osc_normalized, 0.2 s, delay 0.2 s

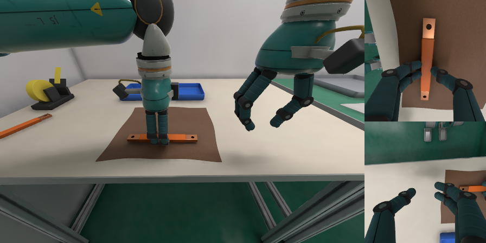R 391 -155 96, 1 0 -100, 0 100 0, 37, tips 0 -28 146, 12 27 147, -12 27 147. L 431 51 23, 2 1 -100, 100 -1 2, 17, tips 0 19 145, 12 -14 146, -12 -14 146. Base. Head 0 34. Camera 195 0 225, 83 0 -56, 0 -100 0

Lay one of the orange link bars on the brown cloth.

[0.000, 0.000, 0.000, 0.000, 0.000, 0.000, 0.40, 0.000, 0.000, 0.000, 0.000, 0.000, 0.000, 0.000, 0.000, 0.000, 0.000, 0.000, -0.018, 0.000, 0.000, 0.000, 0.97, 0.000, 0.000, 0.000, 0.000, 0.000, 0.000, 0.000, 0.000, 0.000, 0.000, 0.000, 0.000, 0.000, 0.000]
